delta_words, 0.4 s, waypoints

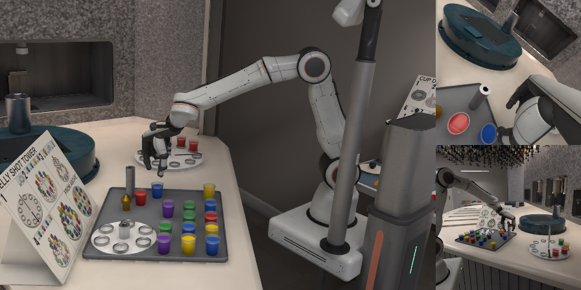R -186 621 1498, -1 100 1, -66 -1 75, 29, tips 21 31 176, 22 103 178, 9 61 105, -14 58 94, -30 55 85. Camera 719, 2 33 94, 100 -6 0

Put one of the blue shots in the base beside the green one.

R right 15 down 10 near 37 tipnear 1 tipright 1 open 1t499500500i500500500m500500500r500500500l500500500
